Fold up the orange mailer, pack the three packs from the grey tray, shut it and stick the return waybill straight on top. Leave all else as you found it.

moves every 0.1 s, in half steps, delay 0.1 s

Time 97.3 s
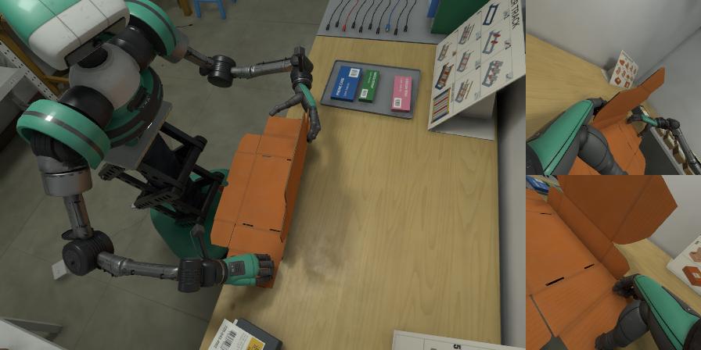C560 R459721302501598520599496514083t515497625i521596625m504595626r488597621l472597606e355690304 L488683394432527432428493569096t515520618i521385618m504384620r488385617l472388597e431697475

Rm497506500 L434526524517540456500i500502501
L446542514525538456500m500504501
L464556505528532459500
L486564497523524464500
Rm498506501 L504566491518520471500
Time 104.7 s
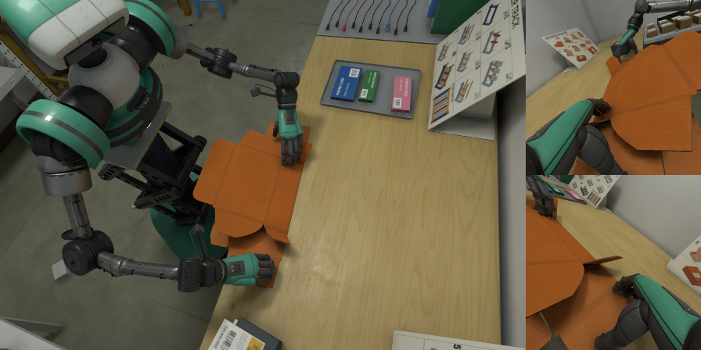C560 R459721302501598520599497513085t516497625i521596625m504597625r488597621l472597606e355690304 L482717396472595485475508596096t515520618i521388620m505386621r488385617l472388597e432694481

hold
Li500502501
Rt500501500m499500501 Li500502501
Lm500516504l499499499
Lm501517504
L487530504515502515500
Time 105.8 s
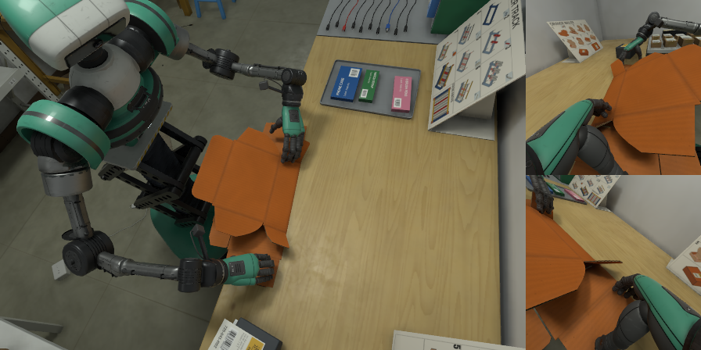C560 R459721302501598520599496514085t515496624i521596625m505596625r488597621l472597606e355690304 L482711396447582479466502594096t515520618i521388621m504399624r488385617l472390598e436693477

Rm497501501 L540474485484482550500m501498500
Rm497501501 L549478481481474547500m500493499
Rm497501501 L555482478482468539500m500489498
Rt501505501 L563482480487466526500m500490497
L560484483493468513500m500493498
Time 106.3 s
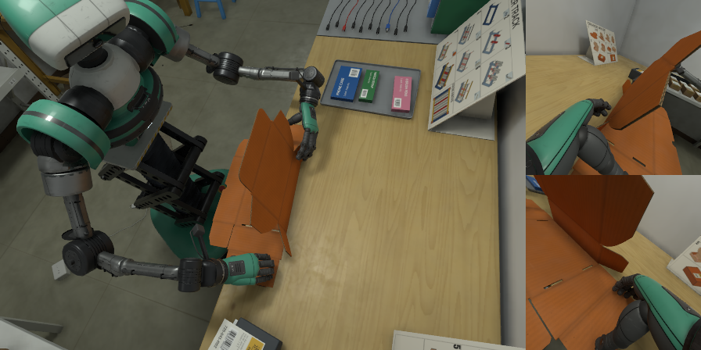C560 R459721302501598520599496514085t514496624i521596625m505596625r488597621l472597606e355690304 L493704392430555455446500584096t515520618i521387620m504389622r488385617l472390598e440691469

Rm496501501 L539490489
Rt501506501 L515498495500492500500
Rt502506501
hold
hold
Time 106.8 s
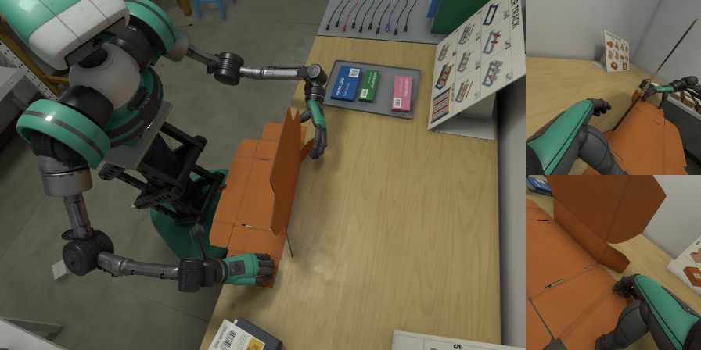C560 R459721302501598520599496514085t514496624i521596625m504596625r488597621l472597606e355690304 L498702390433553448439501579096t515520618i521387620m504386621r488385617l472390598e440690468

Rt502507501
hold
L503506496
hold
Rt503507501
hold
Rt503508501
Rt502508501i500497500m497500500r500498500l500501500 Lt500499500m500501500l500502501
R500514500t501508500i500493500m499493500r500495500l500496502 L509492516502490500500t500494504i500506504m500506504r500506504l500510507
R500502500t501507500m500490500r500495500l500491503 L518480544502480498500t500489505i500510505m500511504r500511505l500513508
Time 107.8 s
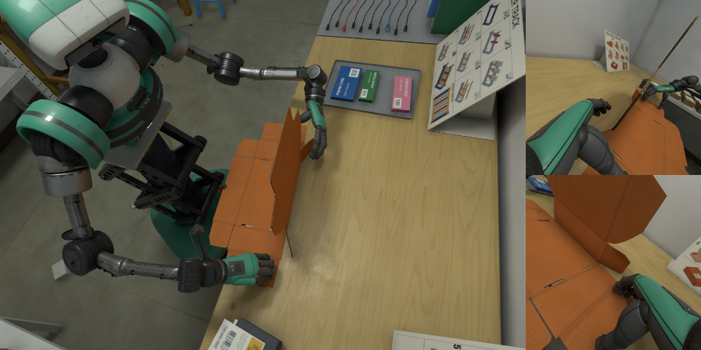C560 R459721302501598520599496514085t515496624i521595625m504597625r488596621l472598606e355690304 L498703390433553448439501579096t515520618i521387620m504386621r488385617l472391599e440690468

R500484500t500507500i500494500m500494500r500495500l500495502 L522472567505476497500t500488505i500513505m500512503r500512504
R498464502502500502500t500506500m500494500r500495500l500496501 L518474575505482495500t500488502i500512502m500511501r500511501l500508504
R496460520498488500500m500499500r500496500 L514478576505490495500t500492501i500509501m500511500r500511500l500508503
R496476544491472494500t500519499i500490500m500494500 L509484577505494495500i500510500m500513500r500512500l500504502
R497494567487458491500t500501500i500499500m500497500 L490498559514496491500t500496500i500505500m500506500r500511500l500504501
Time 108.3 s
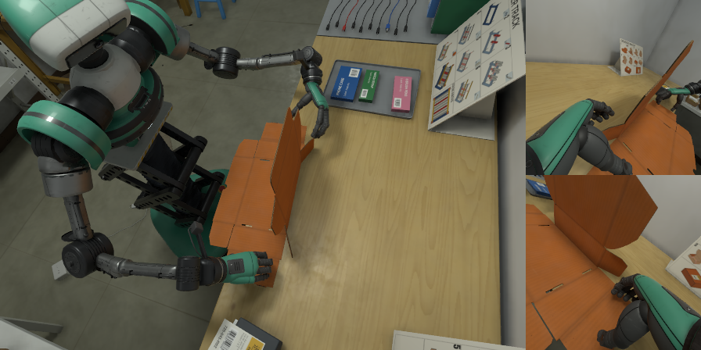C560 R458715304499598520598498519066t515507624i521587625m504589625r488588621l472589609e356688303 L502697407444558441428500569083t515503624i521405625m504406625r488405621l472409608e436691482

R499500579485450491500 L468510530525498485500t500495500i500505500m500505500r500505500
R504502586485448491500 L445520510533500476500t500495500i500505500m500503500r500503500
R507502587486448489500 L435524502535502468500t500495500
R515504589486448489500 L430528505530504461500t500495500
R525506590486448489500e551514520 L429528507519508455500t500495500i500502500m500502500
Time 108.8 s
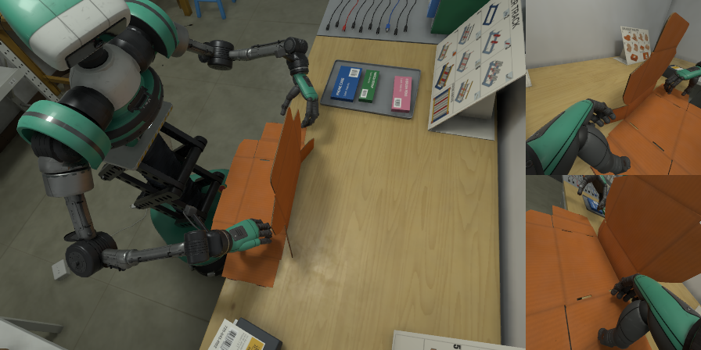C560 R459715324502600507581494558064t515507624i521586625m504587625r488587621l472589609e360689304 L492701413458580456426498567067t515496624i521414625m504413625r488413621l472412609e426692494

R536510588485448491500 L429528509505510452500t500499500i499500500m499500500
R546510588485448491500 L429530509491512451500t500499500i500499500
R556510580486452489500 L429532511483510454500i500499500
R562510569488456489500 L429532511476508455500
R548514544491468492500 L428534513472506458500
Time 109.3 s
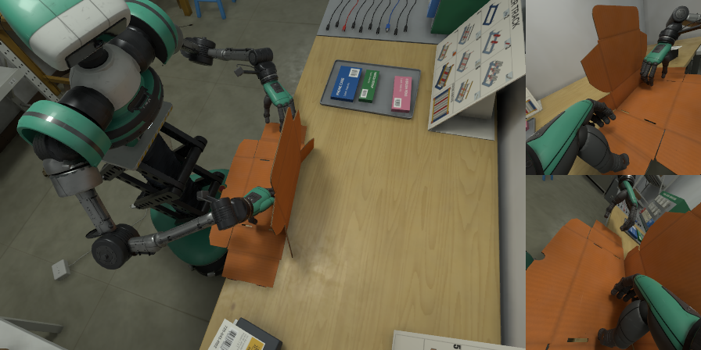C560 R468717343509600497551498586064t515507624i521586625m504587625r488587621l472589609e375691310 L478708415488590458435524572064t515493624i521414625m504413625r488413621l472412609e406695504

R525520519 L430536513467506459500
R504524501 L430536513465504461500e356498484
R498520498 L430538513465500463500e358502454
R498516498 L432540513462498466500e364506423
R498518498 L437540512462498466500e387506411
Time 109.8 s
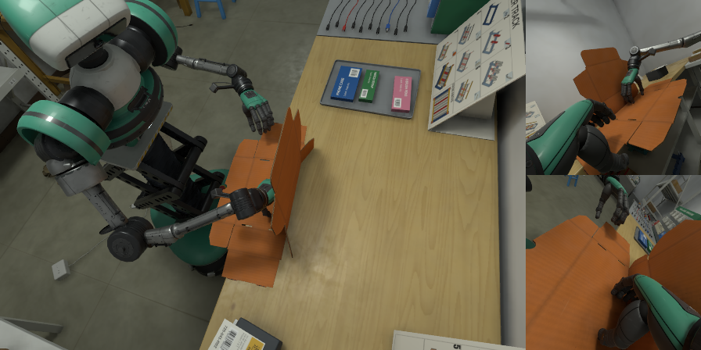C560 R475721349513599495538499592064t515507624i521586625m504587625r488587621l472589609e383691313 L461716417516575436454563563064t515493624i521414625m504413625r488413621l472412609e371695503

R498522498i500501501 L449540480470500474500e433504434
R498524498 L465542438e481510464
R500526498t500501501 L476532404e512514488
Ri501502501 L476518391500500502500e515516485
L476504383e519518485
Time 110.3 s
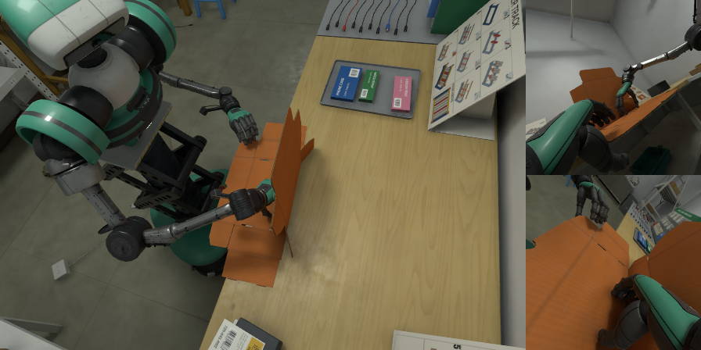C560 R475721349514599496538498592064t515506624i520585625m504587625r488587621l472589609e382691314 L449724408529557423467581548064t515493624i521414625m504413625r488413621l472412609e356697489

R499526496 L475498377e528522483
Rt500502500i501504500 L479482408
Rt501502500 L490460455
Ri502504500 L500446488
L507444497500502500500
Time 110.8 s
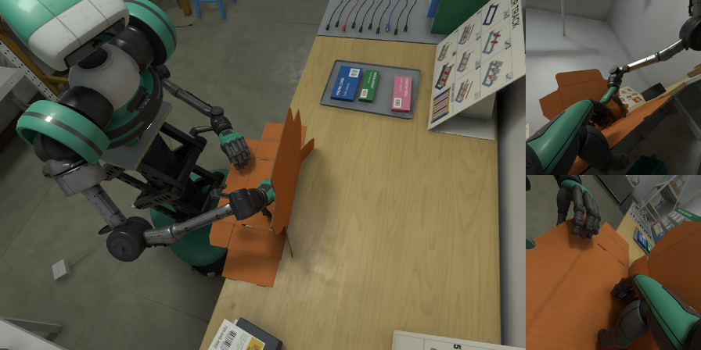C560 R475721349514599496538499592064t515507624i521585626m504587625r488587621l472589609e382691313 L444722386529558424466581548064t515493624i521414625m504413625r488413621l472412609e361700488

L515446497
L525446495500504500500t499498500
Ri501504500 L534448490502506500500e599498548
L541452488506510501500t498495500e612496544
L546460484510510500500t497494500e589504513
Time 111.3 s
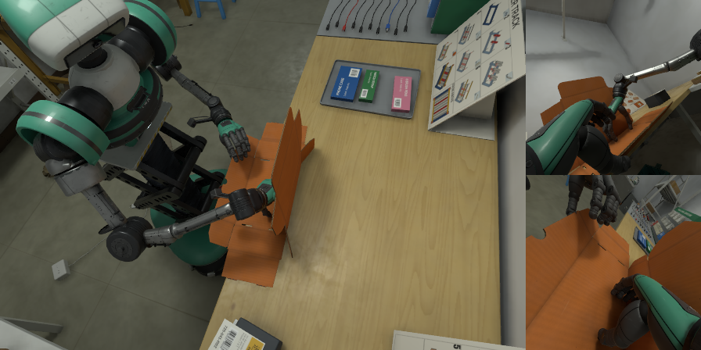C560 R475721349514599495539499592064t515508624i521586625m504587625r488587621l472589609e382691313 L448707384527558423468580550068t517497624i521414625m504413625r488413621l472412609e381700500

Ri502504500 L551468481514506501500t497493500e550522471
L557480479516500501500t497491501e524534441
L563490480518494503500t496490501
L565502482516484503500t496489500
L565514482514474503500t496490500
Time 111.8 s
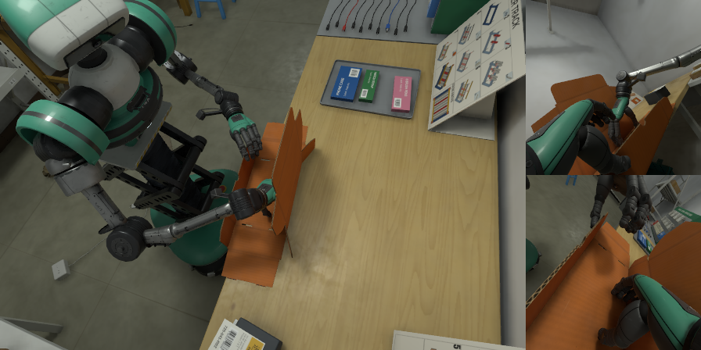C560 R475721349514599495539499592063t515508624i521586625m504587625r488587621l472589609e382691313 L460702381524568431467573560067t517496625i521414625m504413625r488413621l472412609e387706488

L556526484512470502500t496490500e473524419
L545532488510474502500t495490500e482514444
L532534492506482501500e492506470
L526532493504488501500t495494499e497502483
Rt500500501i503503501 L517528495504492501500t495495499e500502492
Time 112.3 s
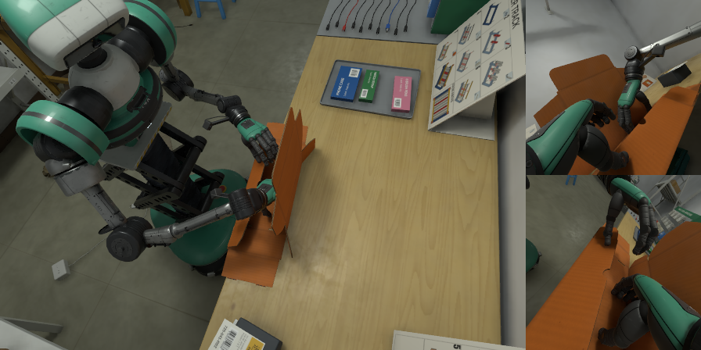C560 R475721349514599495539499592063t515508624i520587625m504587625r488587621l472589609e382691313 L470706379535573441454568557062t516490625i521414625m504413625r488413621l472412609e384710476

L513524494t495498500e503502496
Lt494500500
Rt502500500 Lt494502500
Lt494503500
Ri504502500 Lt493504500
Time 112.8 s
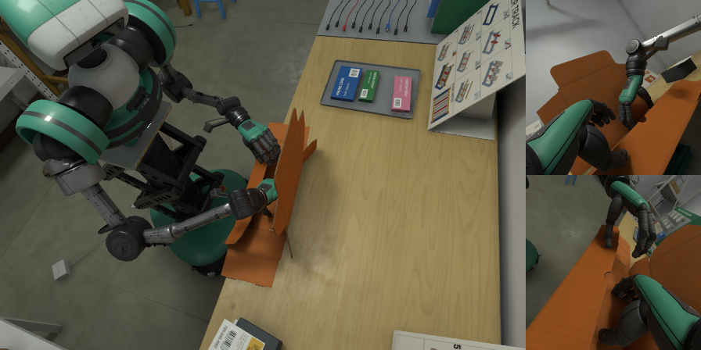C560 R475721349515599495539499592064t514508625i520587626m504587625r488587621l472589609e382691313 L471707379537574444451567556058t516487624i521414625m504413625r488413621l472412609e383710474

Rt503499500 L513522494t493505500e514498513
L515526495t493506500e521498518
L515528495t493507500e524496521
Ri503501500 L515530495t492508500
L518532493
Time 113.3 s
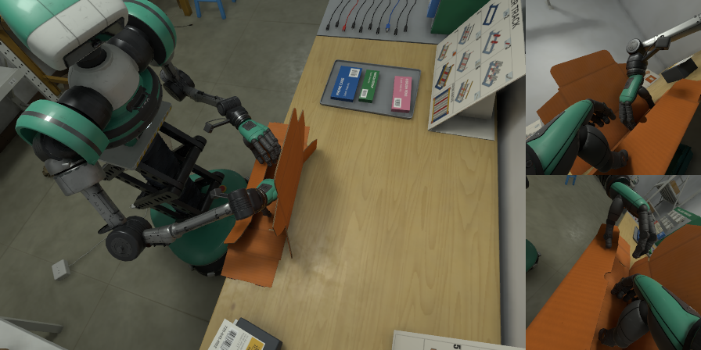C560 R475721349515599495539499592064t514508624i521587626m504587625r488587621l472589609e382691314 L471707379537574443451567556059t517488624i521414625m504413625r488413621l472412609e385709477

Rt503499500 L518534493t491509500
Rt504499500i503500500 L518534493500504498500t490511500
L517536495t490511500
L520540494t489512499
Rt505499500i502499500 L520542494t488513499
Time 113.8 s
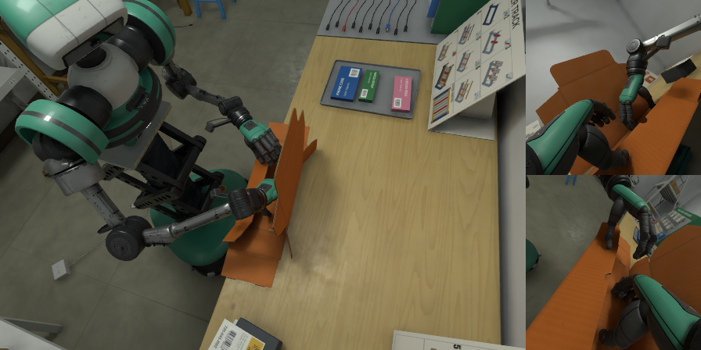C560 R475721349515599495539499592065t513507624i522588625m504587625r488587621l472589609e382691314 L472708379536574443452567556059t518487625i521414625m504413625r488413621l472412609e387709478

L520544492t487515498
Rt506499500 L522546492502502498500t486516498
L522548490t485517498
Ri502498501 L522550490t484518498
Rt507500501 Lt483519497
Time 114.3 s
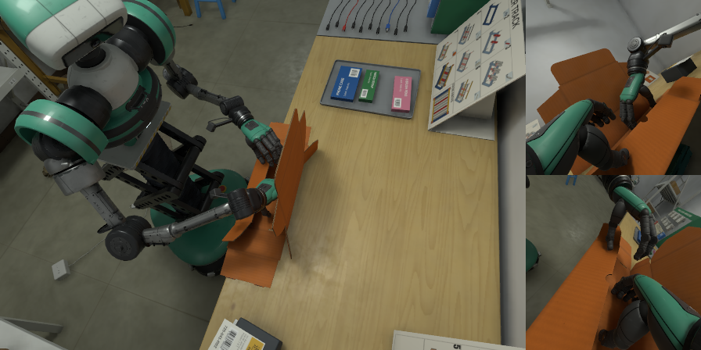C560 R474721349515599495539499592065t514506624i522587625m504587625r488587621l472589609e382691314 L473708379535574443452567556058t519487624i521414625m504413625r488413621l472412609e388709478

Lt482521497
Rt506501501 Lt481522497
Lt481522497
Ri501498501 Lt480522496
hold
Rt505501500 Lt480522495
Ri501497500 Lt480521496
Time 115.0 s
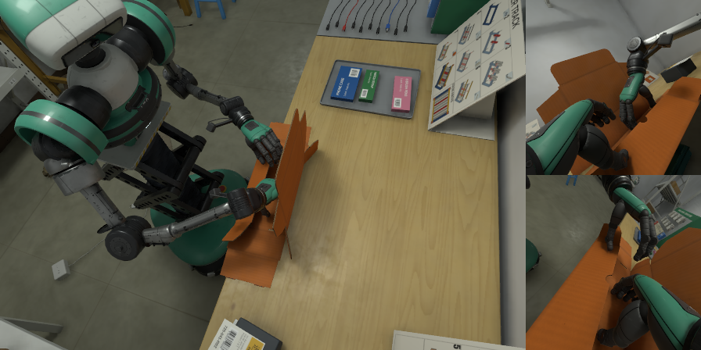C560 R474721349515599495538499592065t516507625i522587626m504587625r488587621l472589609e382691314 L472708379535574443451567556059t518488624i521414625m504413625r488413621l472412609e388709478

Lt482521496
Ri501497500
Rt504502500 Lt482520496
hold
Ri501496500 Lt483518496
Rt504502501 Lt483516497
Lt484515497
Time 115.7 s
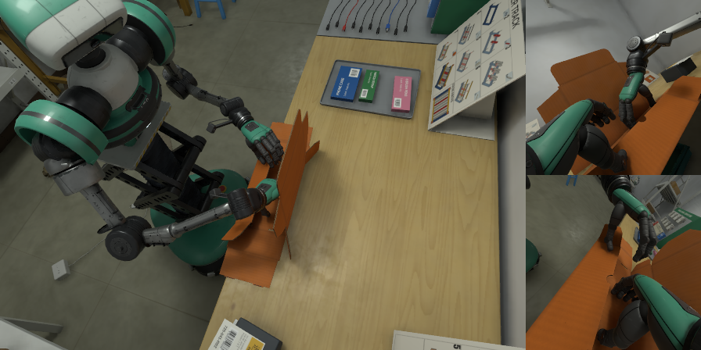C560 R474721349515599495538499592065t516507624i521587625m504587625r488587621l472589609e382691314 L473709379535574443451567556057t514486621i521414625m504413625r488413621l472412609e388709478

Lt486515498
Ri501496501 Lt487516499
Lt488516499
hold
Rt503503500 Lt489516500
hold
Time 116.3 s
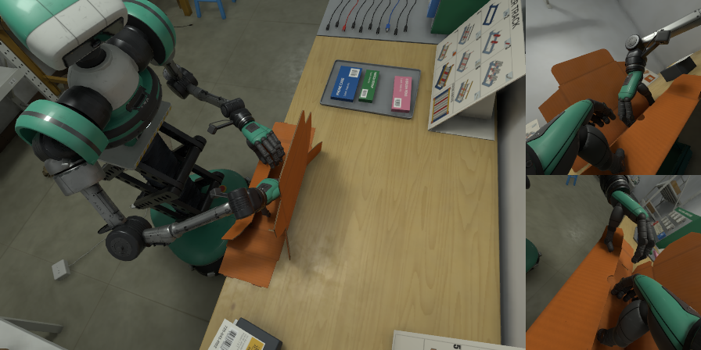C560 R474721349515599495538499592065t516507625i521586626m504587625r488587621l472589609e383691314 L473710379536574443452567557056t514485619i521414625m504413625r488413621l472412609e388709478

Lt490517500
hold
Lt491517500
Ri502496500 Lt491517501
Rt502503500
Lt492517501
hold
Rt502504500
Lt493517501
hold
Ri502496500
Lt493517501
hold
Rt502505500 Lt494518501
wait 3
Rt501505501 Lt494518501
hold
Ri502495501 Lt495518501
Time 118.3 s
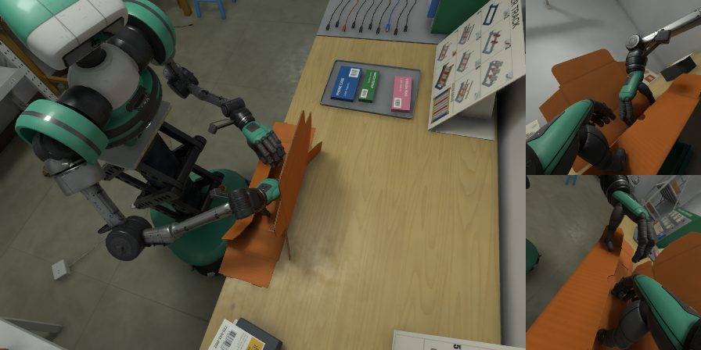C560 R475721349515599495539499592065t515507624i521587625m504587625r488587621l472589609e382691314 L473710379536574443452567557056t516485620i521414625m504413625r488413621l472412609e389709479

Rt501505500
hold
Rt501506500
hold
hold
hold
Lt495518501
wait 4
Lt496518501
hold
Rt501507500i502495500
hold
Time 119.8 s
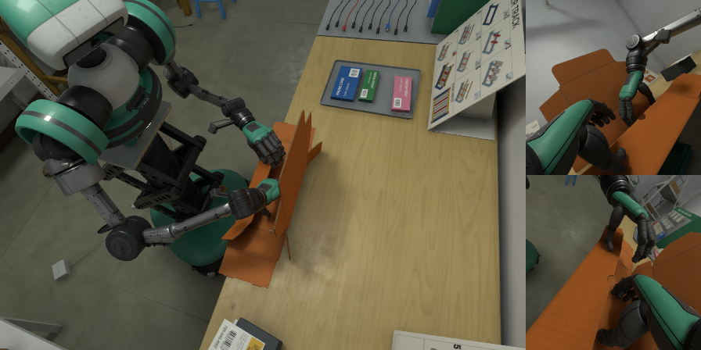C560 R474721349514599495539499592064t515507624i521587625m504587625r488587621l472589609e382691314 L474710379536574443453567557056t516485620i521414625m504413625r488413621l472412609e389709479

hold
hold
Rt500507500
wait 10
Rt500508500
hold
hold
hold
Ri502494500
hold
Ri502494501
hold
hold
hold
Rt501505500
Ri501495500
Rt501503500
Rt501502501
Rt501500501
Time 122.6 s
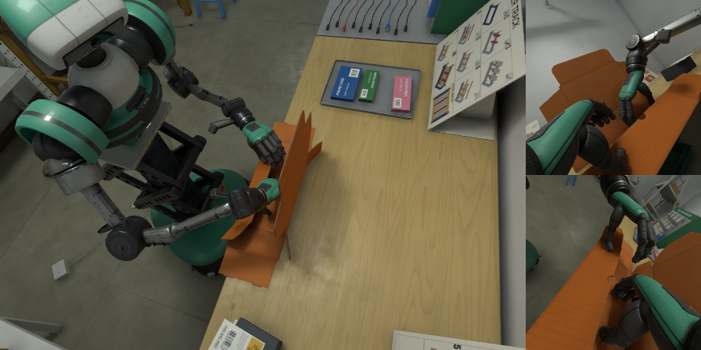C560 R474721350515599495539498592059t515511624i521585626m504587625r488587621l472589609e382691314 L474710379536574443453567557056t516485620i521414625m504413625r488413621l472412609e389709479

hold
Rt501499500
Rt501498500i502496500
Rt502497500i502497500
Rt502497500
Rt502496500
Rt502495500
Ri501498500 L514522492500504500500
Rt502494500 L518496491500512500500
Ri501499501 L507474495498524500500
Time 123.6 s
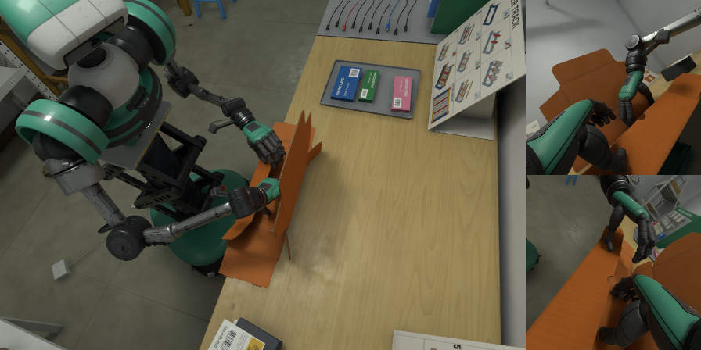C560 R475721350515599495539499592060t515511624i521585625m504587625r488587621l472589609e383691314 L474709379535574442453567557059t517487620i521414625m504413625r488413621l472412609e392709480

Rt502493501 L480466506493534497500t494513500
Rt501492501 L451472519487538495500t494506499
Rt500492500 L436484524482534497500e560420620
Rt500491499i500501500 L436500526482524499500t498500500e541420602
L444514524484510501500t501496501e500452565
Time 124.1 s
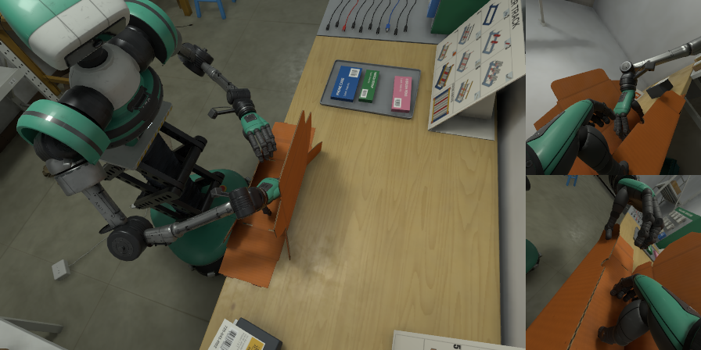C560 R475721350514599495538499592062t516508625i522584626m504587625r488587621l472589609e382691314 L464701381520567428472574561074t511502621i521414625m504413625r488413621l472412609e408694505

L453526521485502501500t503492503e441498521
Ri500502500 L467520512487500502500t504491503e420526493
L485510505t503495502
Rt500495500i500502500
Ri500502500
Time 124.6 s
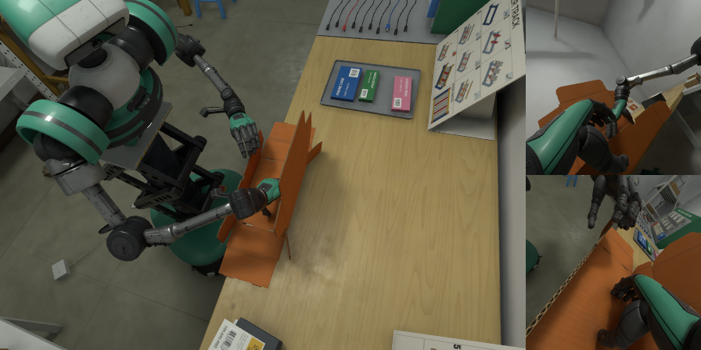C560 R475721350514599496538498592065t515506624i521585625m504587625r488587621l472589609e382691314 L455704385519559422473580554065t515493624i521414625m503413625r488413621l472412609e397695507

hold
Rt500498501
Ri500502501
Rt500500501 L504502499
L504500499
Rt500501499i500503500
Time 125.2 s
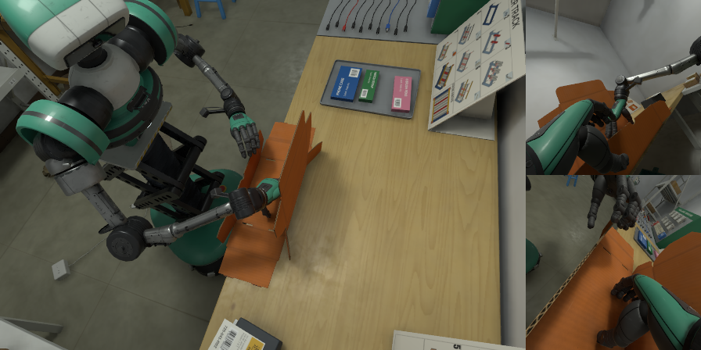C560 R475721349514599496538499592067t515504625i521585626m504587625r488587621l472589609e382691314 L455704385518560422473580554065t515493624i521414625m503413625r488413621l472412609e397695507

hold
Rt500502499
hold
Rt501503500 L503498505499502504500
L501478527501510515500
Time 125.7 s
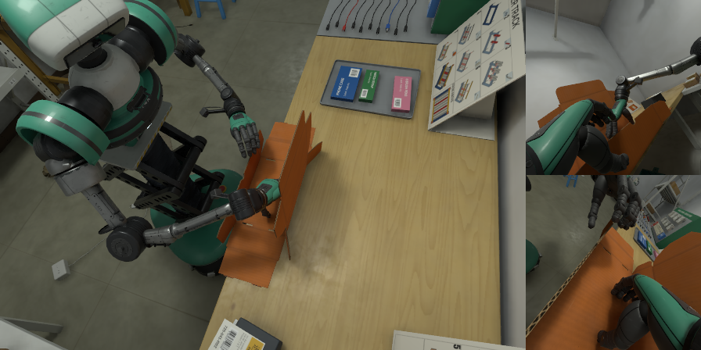C560 R475721349514599496538498592067t515505624i521586625m504587625r488587621l472589609e382691313 L455704385518560422473580554065t515493624i521414625m503413625r488413621l472412609e397695507

Rt501504501 L496456550503518527500
Ri500502501 L494448570511520537500
Rt501504501 L493454580518514542500
Rt501505501 L494472584525506541500
Ri500502500 L492488582525500541500
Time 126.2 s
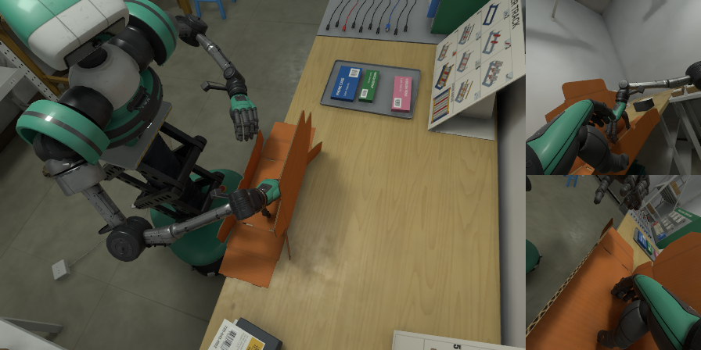C560 R475721349514599496538498592066t515505624i521586626m504587625r488587621l472589609e382691313 L452694401493567426461566564065t515493624i521414625m504413625r488413621l472412609e405671525

Rt501506500 L492512582527494540500e475408544
L494536582529488538500e457436530
L500562573529482538500e466454520
Rt501506500 L504576554529478538500e488470510
Rt501506500 L504576523530476534500e526470503
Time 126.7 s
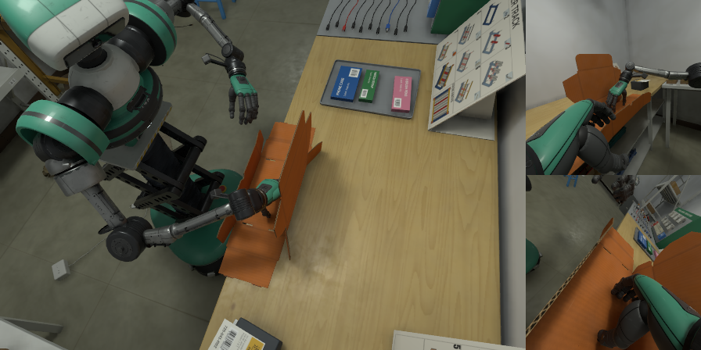C560 R474721349514599496538499592066t515506624i521587625m504587625r488587621l472589609e382691313 L448701420474576441437533571065t515493624i521414625m503413625r488413621l472412609e399655532

Rt501507500 L503566494528474532500e566460495
L502546478521478527500e586450488
Ri500500501 L505524474515482519500
L506514479512484512500e578440476
Rt501508500 L502508478508488510500e570440473
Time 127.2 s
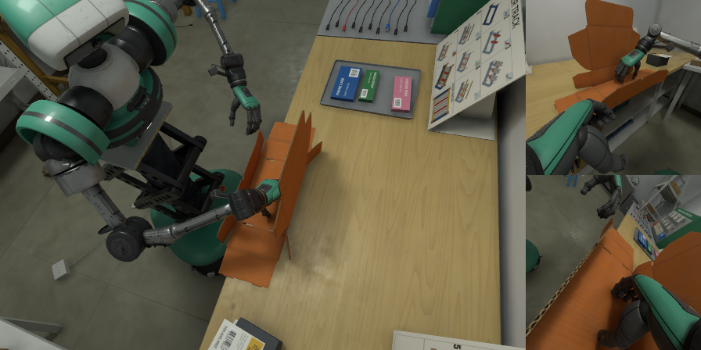C560 R474721349514599496538499592066t515506624i521587626m504587625r488587621l472589609e382691313 L448713419466580450422506562065t515493624i521414625m503413625r488413621l472412609e413646530

Rt501507501i500500499 L499504484e545464480
Rt501507501 L500500490501498504500e518488491
hold
hold
Rt502504500i500500501
